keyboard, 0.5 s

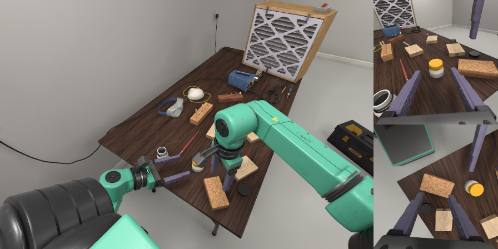R 99 482 267, 0 100 0, -42 0 91, 54. L -20 539 345, 83 31 47, 49 0 -87, 65. Camera 605, 0 70 72, 100 0 0

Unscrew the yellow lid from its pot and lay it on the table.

R> w1 e49 L> d49 f36 w27
